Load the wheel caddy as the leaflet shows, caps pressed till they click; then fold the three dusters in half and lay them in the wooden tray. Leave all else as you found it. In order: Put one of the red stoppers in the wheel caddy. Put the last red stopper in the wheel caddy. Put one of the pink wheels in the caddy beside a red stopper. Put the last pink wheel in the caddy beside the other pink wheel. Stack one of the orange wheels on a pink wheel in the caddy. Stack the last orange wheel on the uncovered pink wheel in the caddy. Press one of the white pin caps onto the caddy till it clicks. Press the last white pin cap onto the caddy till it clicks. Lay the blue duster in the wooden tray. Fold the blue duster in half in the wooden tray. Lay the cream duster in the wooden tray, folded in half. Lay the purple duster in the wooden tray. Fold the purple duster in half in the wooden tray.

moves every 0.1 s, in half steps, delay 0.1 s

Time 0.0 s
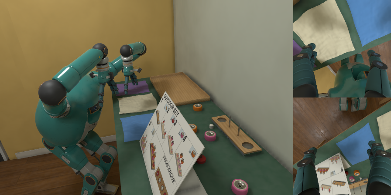C526 R444610485501600500531500595126t500425646i512574647m488574647e411572421 L466628554500600501469501405126t500575645i512426647m488426647e481584624

hold
R500496500 L500496500
R498488501e515506498 L500488500e509504495
R498474501e522502498 L498474501e513502490
R500464500e521492499 L500464500e513492490
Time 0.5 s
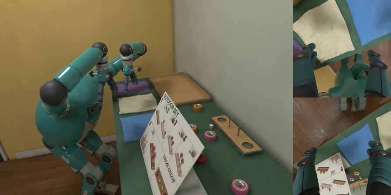C526 R444608485501600500531500595126t500425646i512574647m488574647e412572421 L465626554500600501469501405126t500575645i512426647m488426647e482584624

R500454500499500498500e517482501 L500454500499500498500e508482490
R498444501e515474505 L497444499e507474489
R498446501e510470505 L498446501e504470491
R500450500e506468506 L500452500e500466493
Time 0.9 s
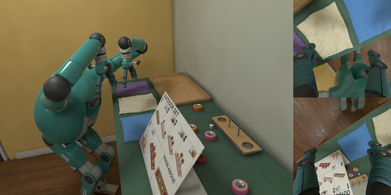C526 R444597485502600500531500595126t500425646i512574647m488574647e416569422 L465615554501600500469500405126t500575645i512426647m488426647e484580622

R500458500e502468503 L500458500e498466497
R498460501e499466503 L500458500e496466498
R498456501499500498500e498464504 L500456500e496464498
R500458500e497464502 L498458501499500498500e495464499
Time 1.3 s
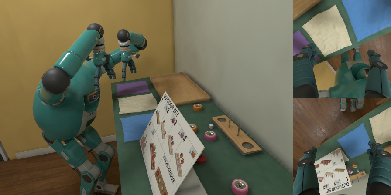C526 R444587485502600500531500595126t500425646i512574647m488574647e417561423 L465605554501600500469500405126t500575645i512426647m488426647e484573621

R500454500e495462503 L498456501e493460500
R498454501e491458505 L499454498e488456500
R498460501e489462505 L500460500e489458502
R498466501e490468504 L498466501e489468502
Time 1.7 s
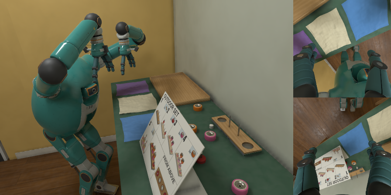C526 R443577485502600499531500595126t500425646i512574647m488574647e415553424 L465596554502600500469500405126t500575645i512426647m488426647e482564621

R498464501501500497500e490468504 L498464501e488468500
R500460500e487464506 L500460500e484462500
R500464500500500500500e485466507 L500464500e480464503
R502468499e485468509 L500468500e479466504
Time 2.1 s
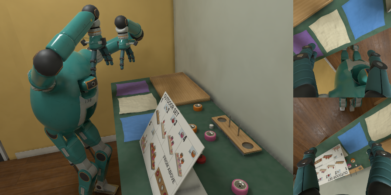C526 R443569485503600500531499595126t500425646i512574647m488574647e413545425 L465587554502600500469500405126t500575645i512426647m488426647e479557621

R502472499501500502500e483472510 L502470499e478470502
R505484497e485484509 L503484498501500502500e478480502
R506496499499500503500e494500509 L505496497502500503500e486496499
R506504499501500502500e503508505 L505504497e496506498
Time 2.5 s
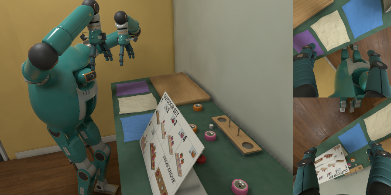C526 R444564485502600500531499595126t500425646i512574647m488574647e410540427 L465582554501600500469500405126t500575645i512426647m488426647e474551622

R504508500501500502500
hold
L498490501
hold
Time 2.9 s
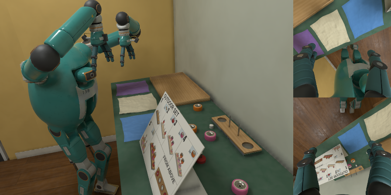C526 R445565485501600500531499595126t500425646i512574647m488574647e410541428 L466584553500600501469501405126t500575645i512426647m488426647e474552621

B500500495
B500500482
B500500465
B500500450
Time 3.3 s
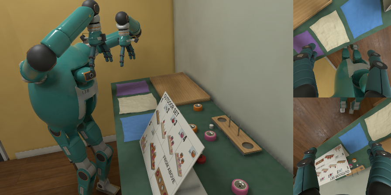C526 R443565483501600500534499594126t500425646i512574647m488574647e408541427 L466583551500600501466501406126t500575645i512426647m488426647e476552620

B500500440
B500500438
B500500443
B500500454
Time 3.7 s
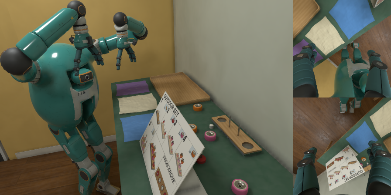C526 R431565471501600500550499587126t500425646i512574647m488574647e388541423 L466583534500600501450501413126t500575645i512426647m488426647e487552601

B500500471
hold
B503497500
B509494502
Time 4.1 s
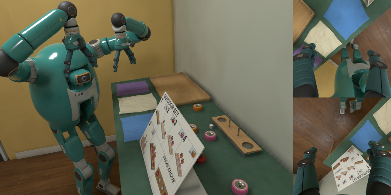C526 R425565467501600500556499583126t500425646i512574647m488574647e376541422 L465583527500600501444501417126t500575645i512426647m488426647e492552590

B515489500
B520485500
B525481500
B531478500
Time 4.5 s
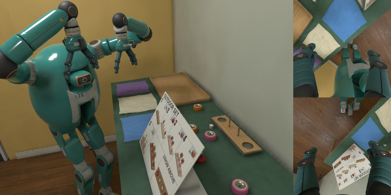C526 R428565459501600500556500583126t500425646i512574647m488574647e379541415 L467583520500600501444501417126t500575645i512426647m488426647e494552584

B535475499
B539472500
B542469500
B545467500
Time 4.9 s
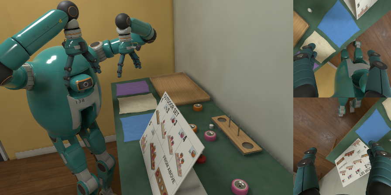C526 R435565441501600500556500583126t500425646i512574647m488574647e385541398 L474583502500600500444500417126t500575645i512426647m488426647e500552567

R500500497 B548465500
B550464500
B552463500
B553462500
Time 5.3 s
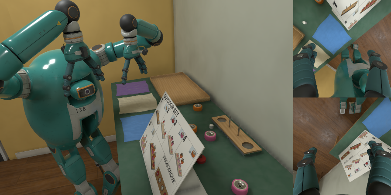C526 R443565417501600500556499583126t500425646i512574647m488574647e393541374 L483583477500600500444501417126t500575645i512426647m488426647e508552543

B553461500
B553461500
B552462500
B551463500
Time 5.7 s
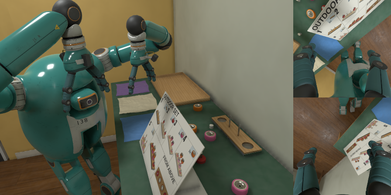C526 R453565390501600500556499583126t500425646i512574647m488574647e403541348 L492583450500600501444501417126t500575645i512426647m488426647e518552517

B549464500
B547466500
B543469500
B539471500
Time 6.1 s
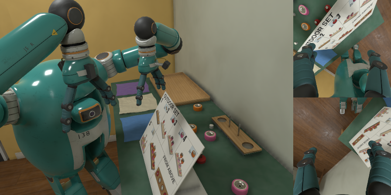C526 R461565365501600500556499583126t500425646i512574647m488574647e411541323 L501583425500600501444501417126t500575645i512426647m488426647e526552492

B535474500
B531477500
B527481499
B522485499
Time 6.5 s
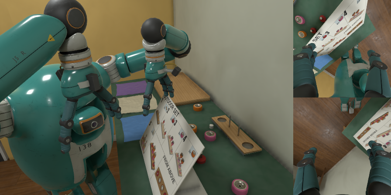C526 R467565350501600500556499583126t500425646i512574647m488574647e418541304 L506583410500600501444501417126t500575645i512426647m488426647e533552473

B517488500
B511492501
hold
hold
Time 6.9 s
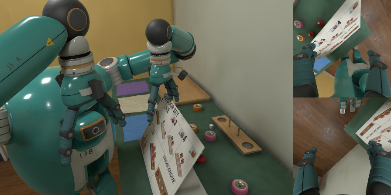C526 R470565340501600500556499583126t500425646i512574647m488574647e421541296 L510583401500600501444501417126t500575645i512426647m488426647e536552464

hold
hold
hold
L514500505500494500500t500499500i500501500m500501500e497490519
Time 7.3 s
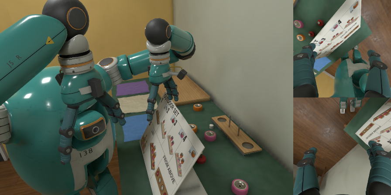C526 R470565341501600500556499583126t500425646i512574647m488574647e421541296 L509583402500600500444501417126t500575645i512426647m488426647e536552465

L530500517500488500500t500495502i500504502m500504502e492478541
L551498530500480503500t500497500i500503500m500503500e487472561
L564500537500474503500t500493503i500505502m500505502e483474569
L568502538500470503500t500484504i500512503m500512503e484486564
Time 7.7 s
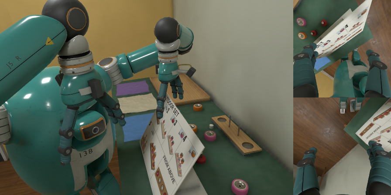C526 R470565341501600500556499583126t500425646i512574647m488574647e421541296 L517583406499600501454500411125t500572646i512429648m488429648e534548472

L567502537500470503500t500497499i500503499m500503499
L564504534500470503500t500502497i500500498
L559504533500470503500t500502496i500501497m500501497
L555504532500470503500t500499500i500501500m500500499
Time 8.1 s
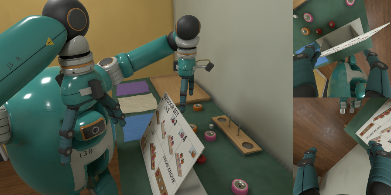C526 R470565341501600500556499583126t500425646i512574647m488574647e421541295 L531584414496600500474499403115t500567646i512434647m488435647e532547483

L549506529500470503500t500487502i500510502m500509502
L544506526500470503500t500496500i500504500m500504500
L539508525500470503500t500494499i500507499m500508500
L535508521500470503500t500502499i500498499m500500499
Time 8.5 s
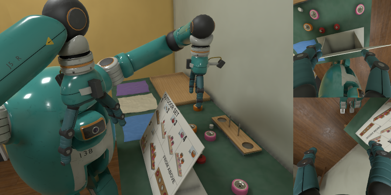C526 R470565341501600500556499583126t500425646i512574647m488574647e421541296 L541585420494600499497499400101t500559647i512441648m488441648e530548489

L528508517501470501500t500490501i500506501m500507501
L521508516501470501500t500498499i500503499m500503499
L515512514500470503500t500495499i500508499m500507499
L509518511499470504500t500498499i500498499m500498499
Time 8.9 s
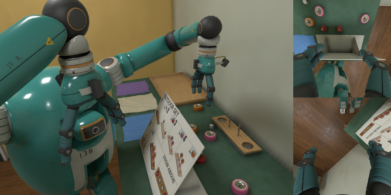C526 R470565341501600500556499583126t500425646i512574647m488574647e421541296 L547587424492600498519500402091t500554646i512445647m488446647e529549492

L505526510499470504500t500493500i500504500m500505500
L503542508497470506500t500501500m500503500
L503560508497470506500t500494500i500509500m500509500
L502574507497470506500t500499500i500502500m500502500
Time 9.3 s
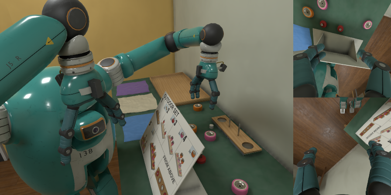C526 R470565341501600500556499583126t500425646i512574647m488574647e421541296 L548594426489599495541500409085t500551646i512449647m488450647e528551496

L502584507496470504500t500489500i500508500m500508500e491516524
L502588504496472504500t500497500i500504500m500505500e494516519
L502588504497472506500t500492500i500508500m500509500e496520516
L501586501499480504500t500494500i500505500m500505500
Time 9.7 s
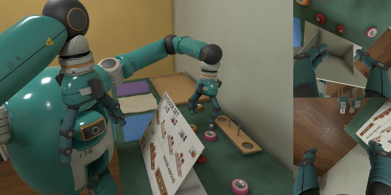C526 R470565341501600500556499583126t500425646i512574647m488574647e421541295 L548612427487599490560500420071t500544646i512456647m488457647e527554501

L500582500t500493500i500508500m500505500
L499574499499498499500i500505500m500505500
L499564499t500495500i500505500m500505500
L500548500i500505500m500505500
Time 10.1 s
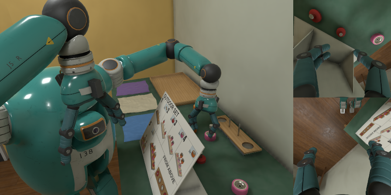C526 R470565341501600500556499583126t500425646i512574647m488574647e421541295 L548629427487599489565500424058t500538646i512462647m488463647e527560502

L500532500500500500500t500491498i500507499m500506499
L500516500t500498500i500503500m500502500
hold
hold
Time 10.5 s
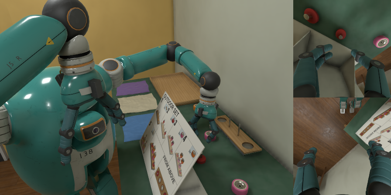C526 R470565341501600500556499583126t500425646i512574647m488574647e421541295 L548635427487599489565500424047t500532645i512468647m488468646e528563501

hold
L500508500i500501500m500501500
L500520503t500499500
L500534506t500494498i500504499m500504499
L499542507t500497500i500504500m500503500
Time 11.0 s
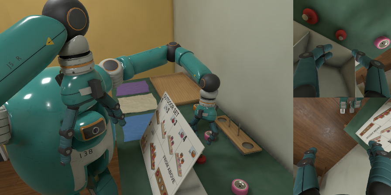C526 R470565341501600500556499583126t500425646i512574647m488574647e421541295 L548638428487599489565500424049t500533646i512468647m488467647e528564501

L500548506t500494498i500505499m500505499
L502548504t500487497i500510498m500510498
L501548501t500498500i500502500m500502500
L500548500t500492499i500507499m500506499
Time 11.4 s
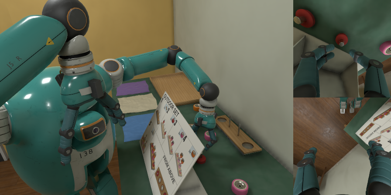C526 R470565341501600500556499583126t500425646i512574647m488574647e421541295 L548648429487599489565500424032t500523644i512475645m488475645e529568501

L500542500t500504502i500499501m500499501
L500536500i500498501m500498501
L500526500i500498501m500499501e503506494
L500516500
